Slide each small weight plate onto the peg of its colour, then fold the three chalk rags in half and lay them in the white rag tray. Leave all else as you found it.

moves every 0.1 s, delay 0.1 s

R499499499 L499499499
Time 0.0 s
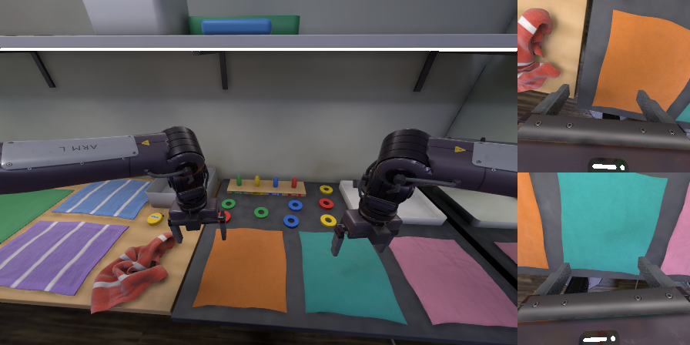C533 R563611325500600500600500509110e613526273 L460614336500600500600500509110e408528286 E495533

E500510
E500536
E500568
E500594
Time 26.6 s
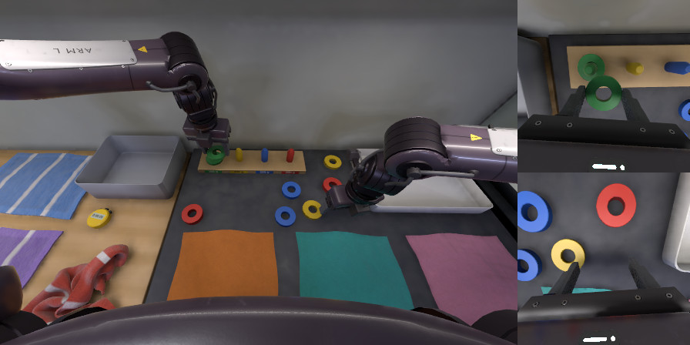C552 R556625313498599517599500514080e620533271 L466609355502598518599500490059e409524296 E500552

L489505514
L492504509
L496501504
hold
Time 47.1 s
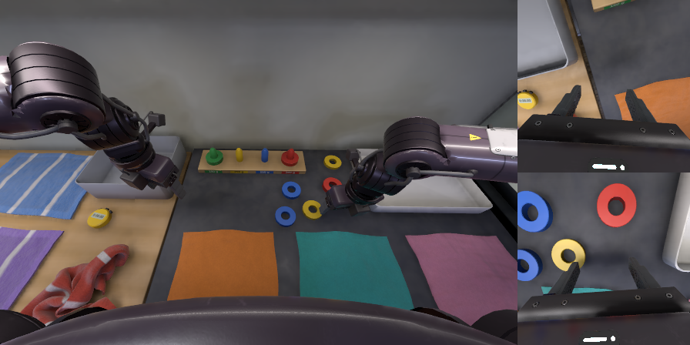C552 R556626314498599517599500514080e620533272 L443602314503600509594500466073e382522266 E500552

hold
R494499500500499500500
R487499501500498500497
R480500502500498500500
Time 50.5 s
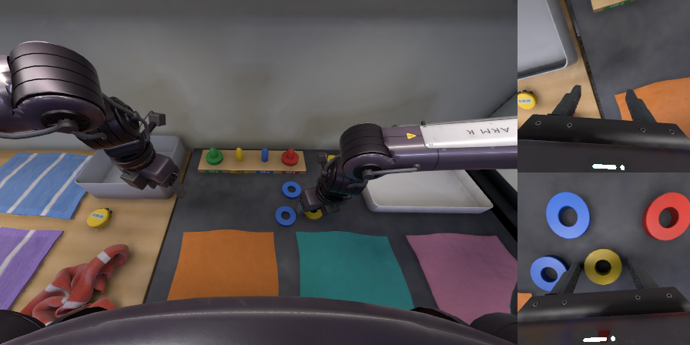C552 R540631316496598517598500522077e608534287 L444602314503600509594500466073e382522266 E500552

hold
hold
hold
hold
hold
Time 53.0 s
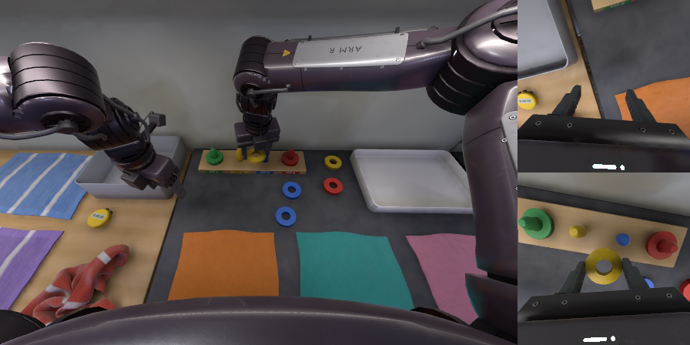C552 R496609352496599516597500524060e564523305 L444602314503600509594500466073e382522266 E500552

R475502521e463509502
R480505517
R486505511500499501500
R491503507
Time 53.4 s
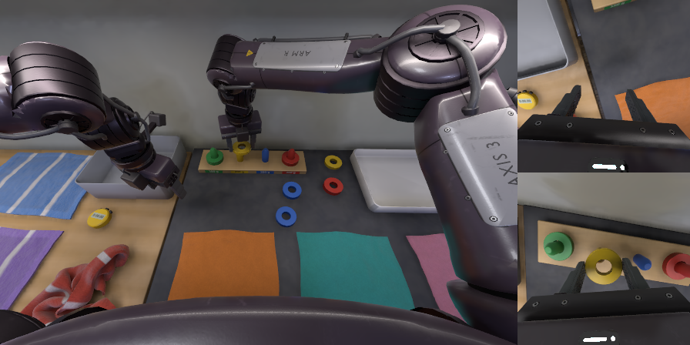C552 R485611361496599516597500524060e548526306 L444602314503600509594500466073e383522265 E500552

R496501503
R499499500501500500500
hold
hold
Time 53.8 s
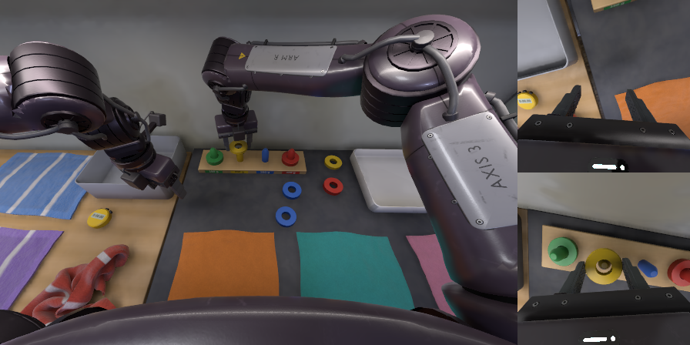C552 R483612363496599517597500525060e544528306 L444602314503600509594500466073e383522266 E500552

hold
hold
R503499499
hold
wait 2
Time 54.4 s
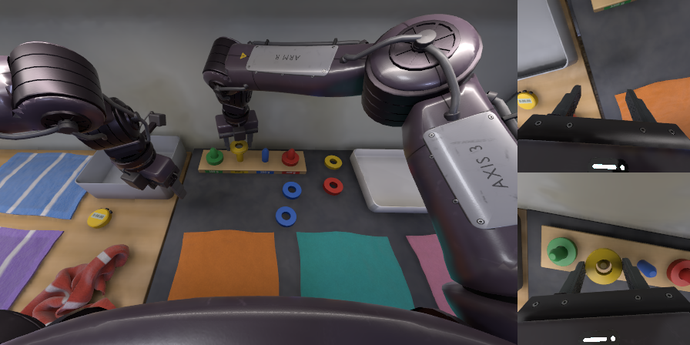C552 R483612363496599517597500525060e545528306 L444602314503600509594500466073e383522266 E500552

R501499498
R501501498
R501503498
R501504498
R501504498
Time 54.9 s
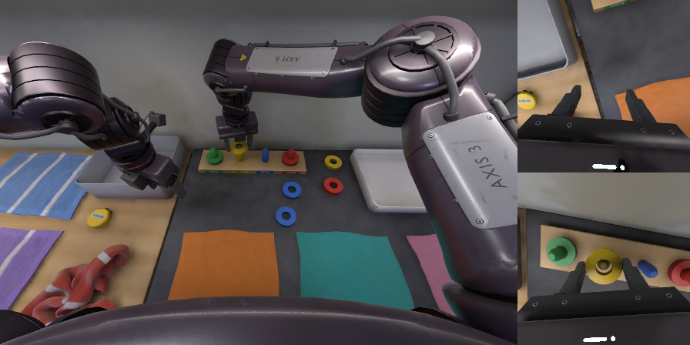C552 R483613362496599517597500525060e545528306 L444602314503600509594500466073e383522266 E500552

R501504498
R501504499
R501504499
R501504499
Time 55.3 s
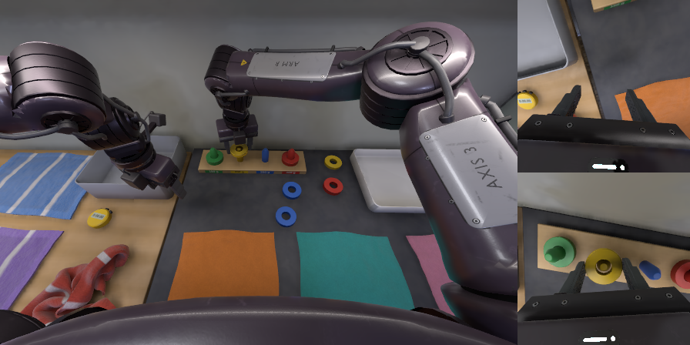C552 R483615362496599517597500525060e545530306 L444602314503600509594500466073e383522266 E500552

R501504498
R501504498
R501504499
R501505499
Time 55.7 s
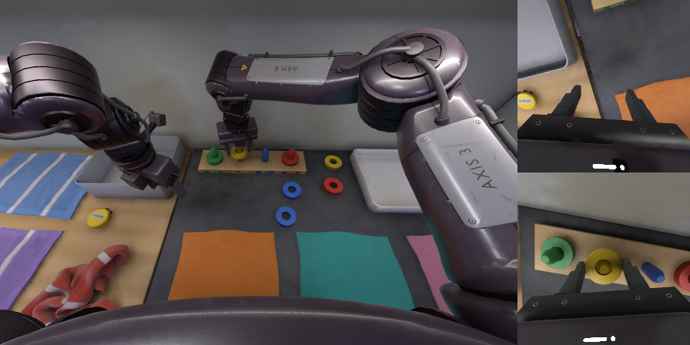C552 R483618362496598517597500525060e545531307 L444602314503600509594500466073e383522265 E500552

R501505498
R502504498
R502503499
R501504499
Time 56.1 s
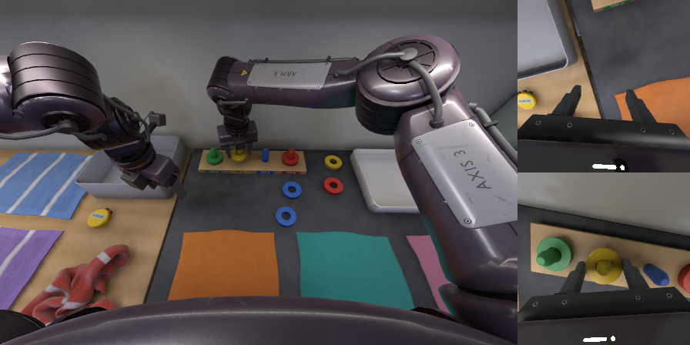C552 R483621362496599517597500525060e545533307 L444602314503600509594500466073e383522265 E500552

R501504499
R501504499
R501504499
R501505498
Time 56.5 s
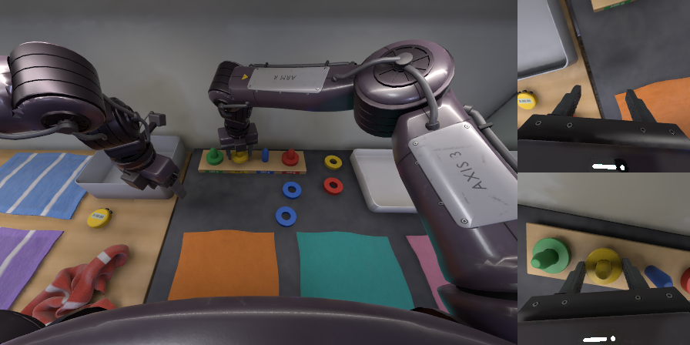C552 R483623362496599517597500525060e544534307 L444602314503600509594500466073e383522265 E500552

R501504498
R501504499
R501503499
R501503498
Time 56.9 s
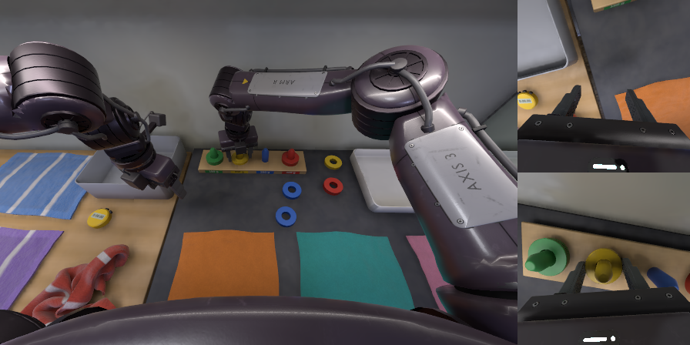C552 R483626362496599517597500525060e544536308 L444602314503600509594500466073e383522266 E500552

hold
hold
R501499499
hold
hold
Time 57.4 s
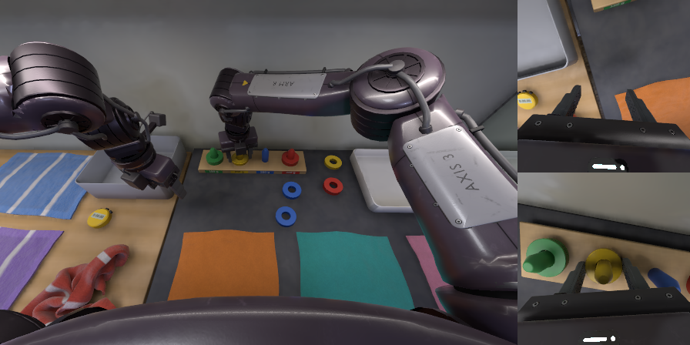C552 R483626362496598517597500525060e544536308 L444602314503600509594500466073e383522266 E500552

hold
hold
hold
hold
hold
R501499499500500500513
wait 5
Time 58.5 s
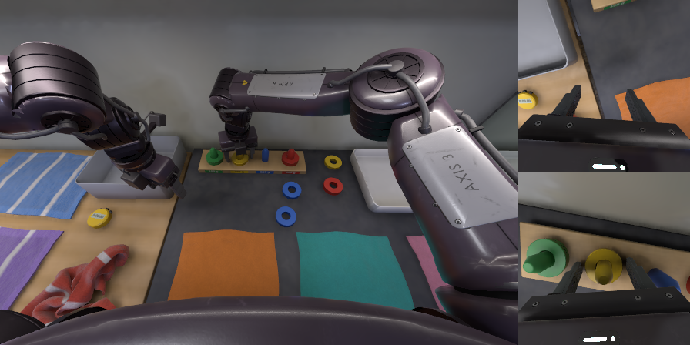C552 R483626363496599517597500525073e544536308 L444602314503600509594500466073e383522266 E500552

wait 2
R501493495
R502487491
R502486480
R502488469
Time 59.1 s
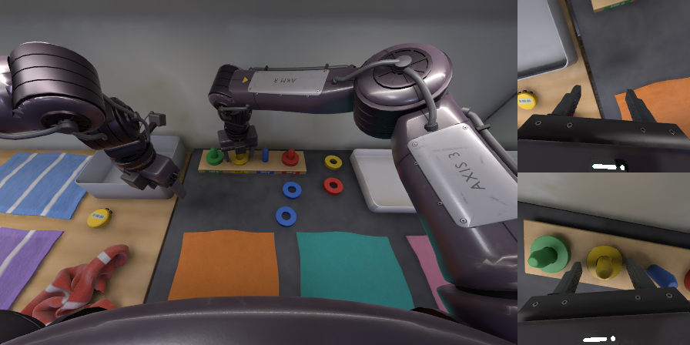C552 R483623361496599517597500525073e545534308 L444602314503600509594500466073e383522265 E500552

R506491463
R510494461500499500500e521491499
R518496463500497500500e526491498
R525498466500496500500e531494497
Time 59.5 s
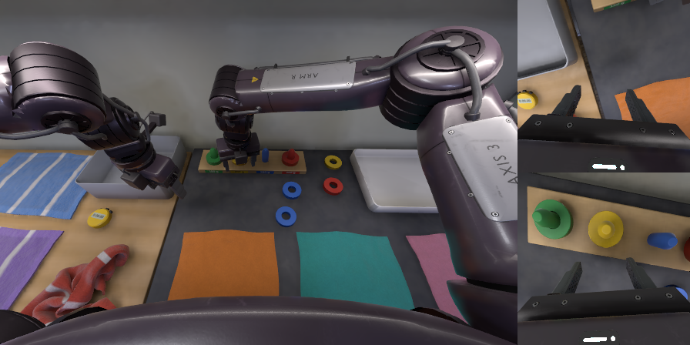C552 R485620346496598517597500526073e554530307 L444602314503600509594500466073e383522266 E500552

R529498469499495500500
R530499469499495500503
R531499469500495500500
R531499468500495500500
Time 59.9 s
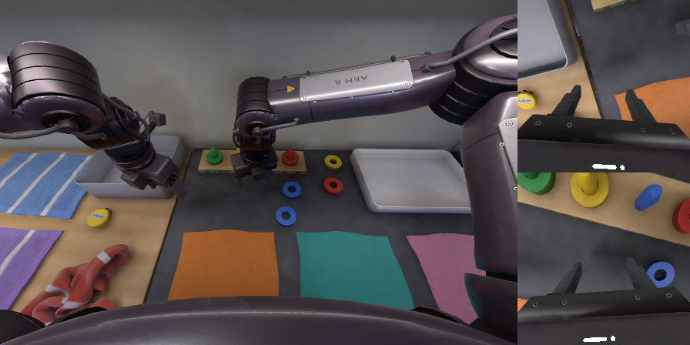C552 R497619332494598517595500532073e570527306 L444602314503600509594500466073e382522266 E500552

R530499469499495500500e531496489
R530499469499495500500
R530499469500495500500
R529501471500495499500
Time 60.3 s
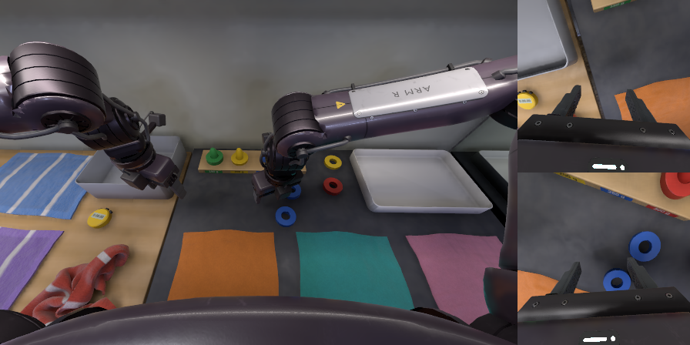C552 R510619319493598516592500540076e585526301 L444602314503600509594500466073e382522266 E500552

R521508479
R511515488500499500500
R504516495
R501514499
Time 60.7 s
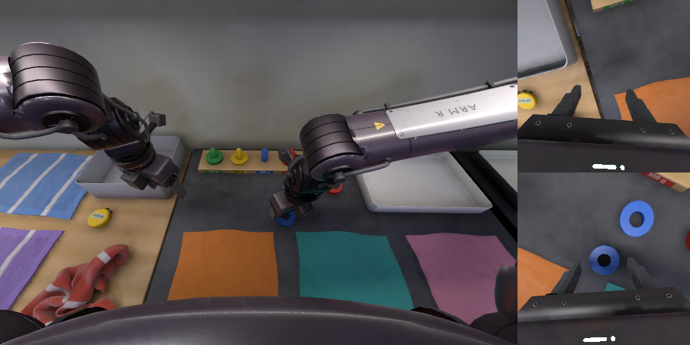C552 R519622310492598516590500544076e593529297 L444602314503600509594500466073e382522266 E500552

R500508499
hold
hold
R501499499
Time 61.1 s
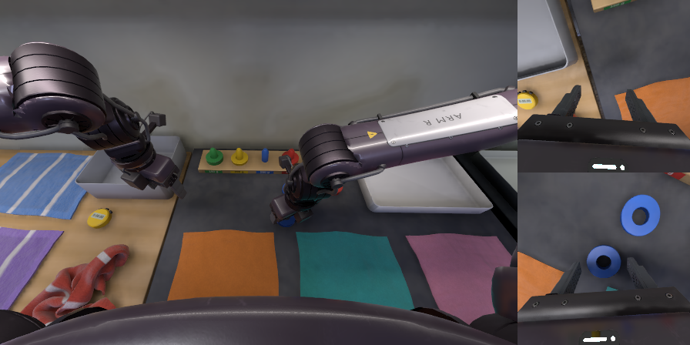C552 R520626309492598516590500544076e593531298 L444602314503600509594500466073e382522266 E500552

hold
R500501500
R500503500
R500506500
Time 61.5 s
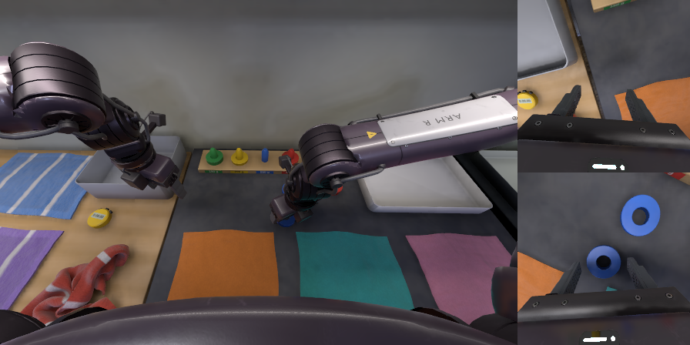C552 R519626310492598516590500544076e593531298 L444602314503600509594500466073e382522266 E500552

R500508500499499500500
R500507500e497501502
R500506501
R500504500
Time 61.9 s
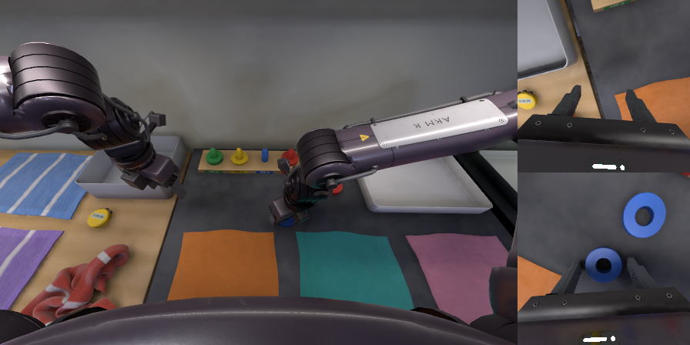C552 R519630310492599515589500545076e592532299 L444602314503600509594500466073e382522266 E500552

R501503499
hold
hold
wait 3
R499500499
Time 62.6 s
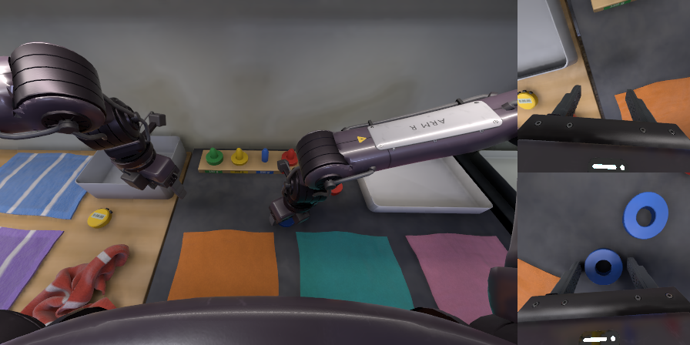C552 R519631310492599515589500545076e592533299 L444602314503600509594500466073e382522266 E500552

hold
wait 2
R501499499500500500476
hold
hold
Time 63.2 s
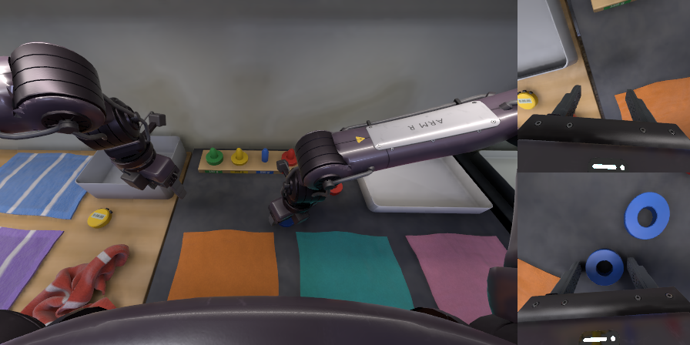C552 R519631310492599515589500545076e592533300 L444602314503600509594500466073e382522266 E500552

hold
hold
hold
hold
R500499499500500500490
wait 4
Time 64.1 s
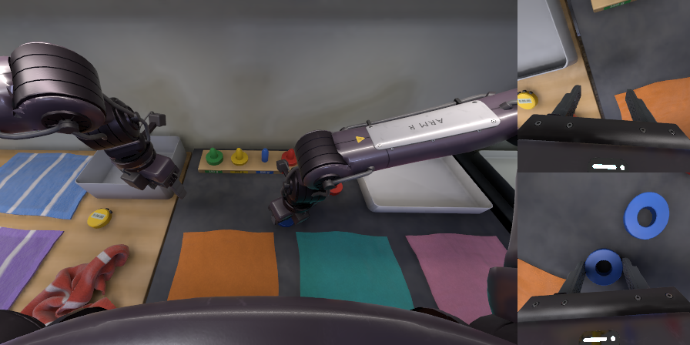C552 R519631310492599515589500545059e591533300 L444602314503600509594500466073e382522266 E500552

R500492500
R500483501
R500472502
R499465503
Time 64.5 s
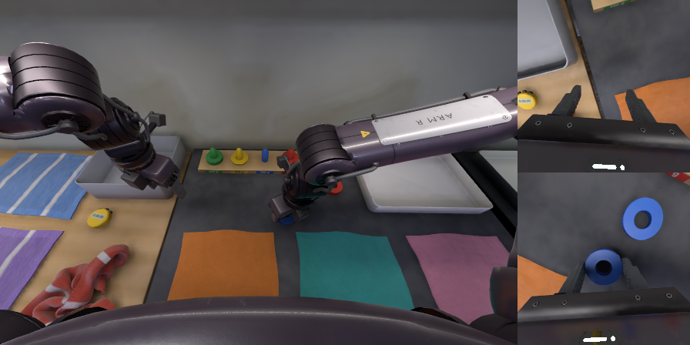C552 R519626311492599515589500545059e592531299 L444602314503600509594500466073e382522266 E500552

R499464506
R498468511e499484493
R495476518501503500500e494487497
R494484525501505500500e490493502
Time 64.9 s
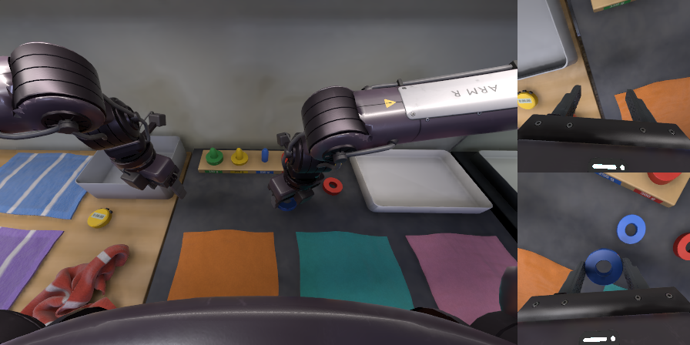C552 R518612315492599515590500544059e593524295 L444602314503600509594500466073e382522266 E500552

R492491531500506500500e486497507
R491496536500506500500e483500510
R491499537501506500500e481503511
R491499537501506500500e479502510
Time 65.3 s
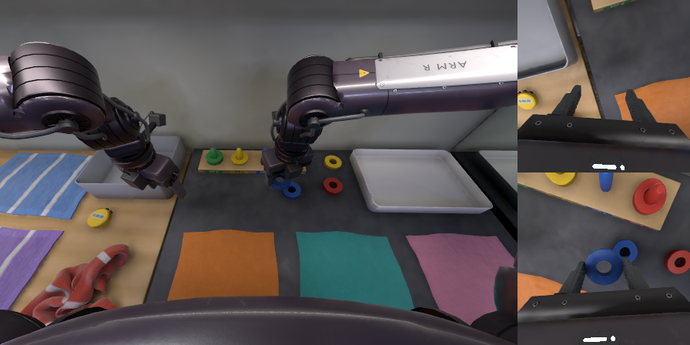C552 R514609330494599515593500536059e587522298 L444602314503600509594500466073e382522266 E500552

R490498537501506500500e478502510
R490498537501506501500e476503510
R491499537501507501500e475504510
R492500536501506500500e473504509
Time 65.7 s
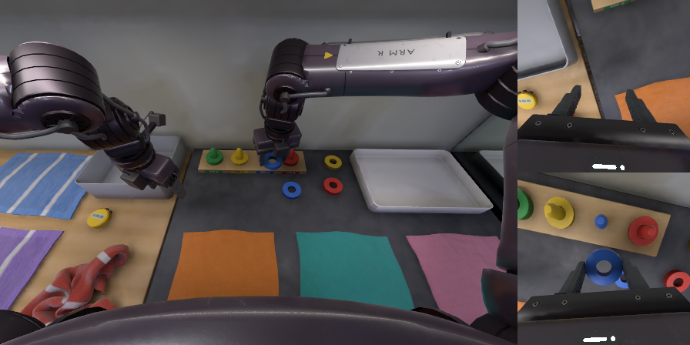C552 R509609347495599516596500527059e578523302 L444602314503600509594500466073e382522266 E500552

R493502531501504500500
R494505525
R496505517
R498503511
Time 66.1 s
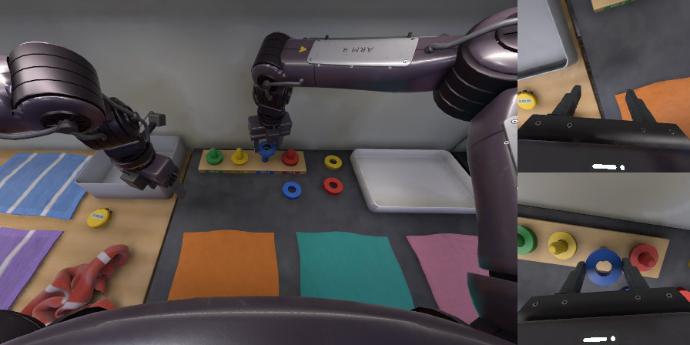C552 R506611360496598517598500522059e568525305 L444602314503600509594500466073e382522265 E500552

R499501505
hold
R501498499
hold
hold
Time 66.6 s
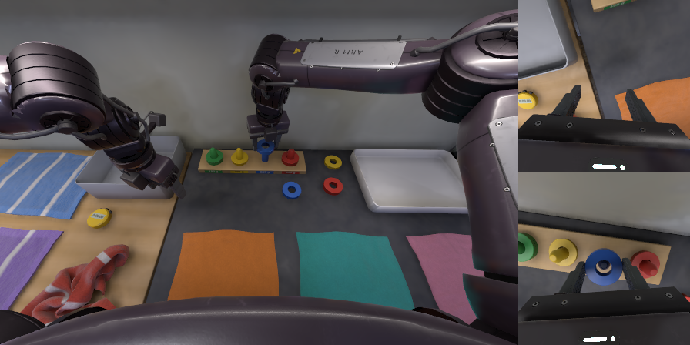C552 R505612362496598517598500522059e565527306 L444602314503600509594500466073e382522265 E500552

hold
R501500499
R501502498
R501503498
R501503498500501500500
R501504499
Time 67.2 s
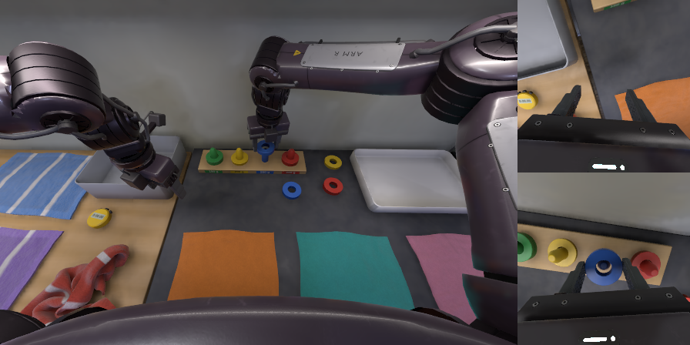C552 R505613362496598517598500522059e565527306 L444602314503600509594500466073e382522265 E500552

R501504499500500500500
R501504498
R501504498
R501504499
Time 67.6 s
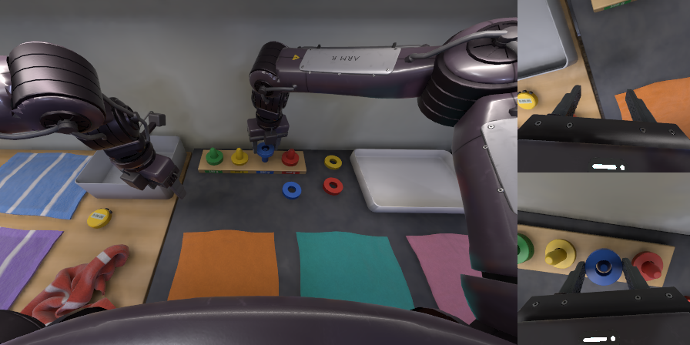C552 R505615362496598517598500521059e565529306 L444602314503600509594500466073e382522265 E500552

R501504499
R501504498
R501504498
R501504499
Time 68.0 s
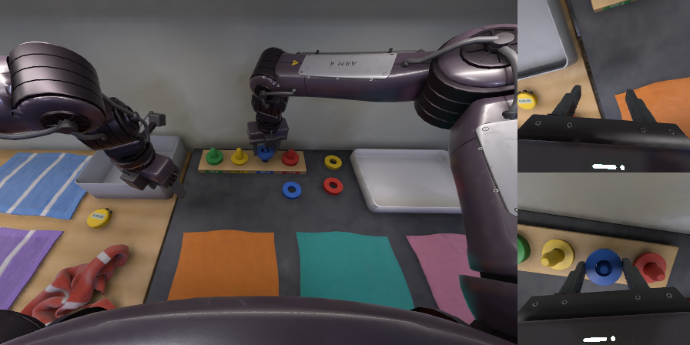C552 R505618362496598517598500521059e565530307 L444602314503600509594500466073e382522265 E500552

R501504499
R501505499
R501505499
R501504499
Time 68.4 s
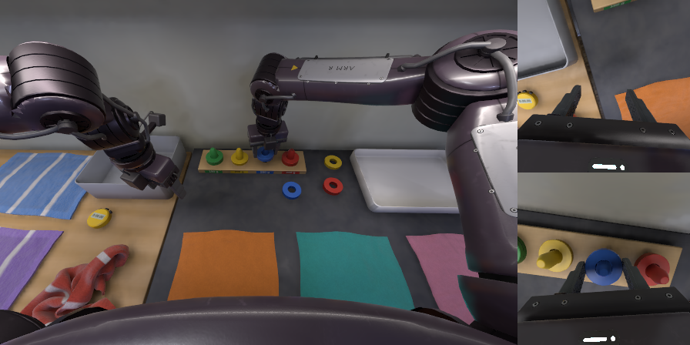C552 R505620362496598517598500521059e565532307 L444602314503600509594500466073e382522265 E500552

R501504498
R501504498
R502504499
R501504499
